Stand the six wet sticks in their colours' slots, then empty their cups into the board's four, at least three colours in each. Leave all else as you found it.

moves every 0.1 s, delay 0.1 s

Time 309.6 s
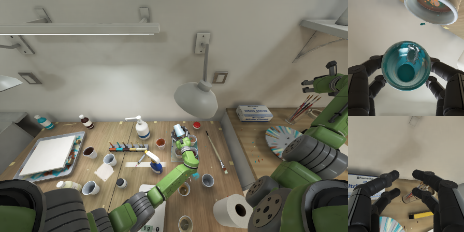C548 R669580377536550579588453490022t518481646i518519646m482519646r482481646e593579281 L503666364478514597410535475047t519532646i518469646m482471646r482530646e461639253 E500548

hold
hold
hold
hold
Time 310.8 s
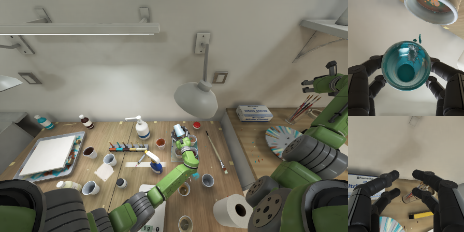C548 R669580377536550579588453490022t518481646i518519646m482519646r482481646e593579281 L503666364478514597410535475047t519532646i518469646m482471646r482530646e461639253 E500548

hold
hold
L497502502493500496500
L495506506485500492500
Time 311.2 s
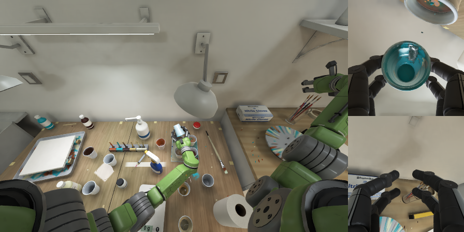C548 R669580377536550579588453490022t518481646i518519646m482519646r482481646e592579281 L503667364478518596411536473047t519532646i518469646m482471646r482530646e460638253 E500548

L494509508480500489500
L493512509478500487500
L493511509477500486500
L494509509477500486500
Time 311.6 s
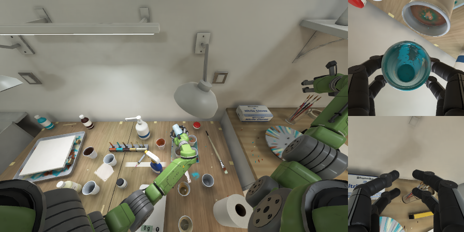C548 R669580377536550579588453490022t518481646i518519646m482519646r482481646e593579281 L501672368483546587417541462047t519532646i518469646m482471646r482530646e460635257 E500548

L495505508478500487500
L495501507478500487500
L494497506477500487500
L495492507476500486500
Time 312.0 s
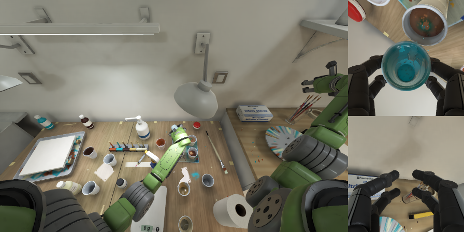C548 R669580377536550579588453490022t518481646i518519646m482519646r482481646e593579281 L499675371495574567425542449047t519532646i518469646m482471646r482530646e460629265 E500548

L496490506476501486500
L496488505477501486500
L494487503479500487500
L490487501480500488500
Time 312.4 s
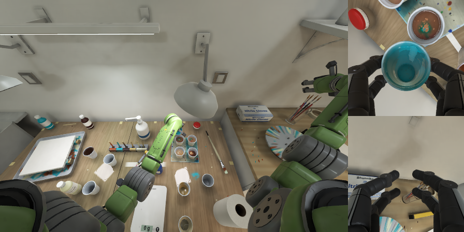C548 R669580377536550579588453490022t518481646i518519646m482519646r482481646e593579281 L498671373512591539433536436047t519532646i518469646m482471646r482530646e460620279 E500548

L480485498480500489500
L470481495480500489500
L462477492481500489500
L456476490482500490500
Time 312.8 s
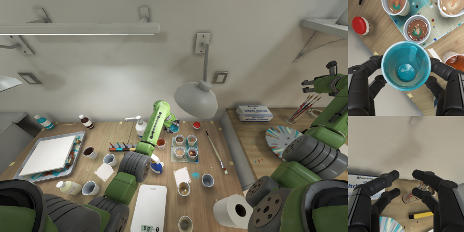C548 R669580376536550579588453490022t518481646i518519646m482519646r482481646e592579281 L487663371530595509438526426047t519532646i518469646m482471646r482530646e454610289 E500548

L452474490485500492500
L450472489488500494500
L449472488493500497500
L448472487
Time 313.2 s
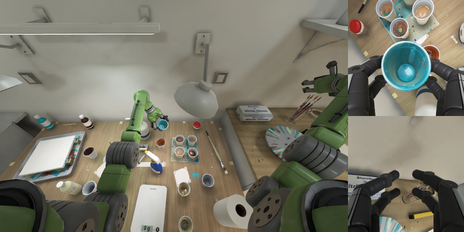C548 R670580376536550579588453490022t518481646i518519646m482519646r482481646e593579281 L466651366539592493440520422047t519532646i518469646m482471646r482530646e444600293 E500548

L449472486503500502500
L450472485508500505500e486498479
L454474486512499508500
L459477488514499509500
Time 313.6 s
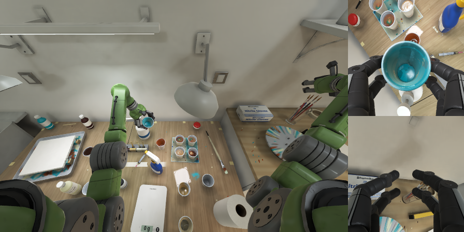C548 R670579376536550579588453490022t518481646i518519646m482519646r482481646e593579281 L445638361533594504439525424047t519532646i518469646m482471646r482530646e437597284 E500548

L466481489514500509500
L472485491513500509500
L479489493511500507500
L485492495508500505500
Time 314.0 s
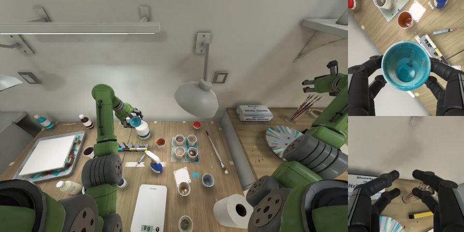C548 R670579377536550579588453490022t518481646i518519646m482519646r482481646e593578281 L433632359523595521436531429047t519532646i518469646m482471646r482530646e436602275 E500548

L491495497504500503500
hold
hold
L499500499
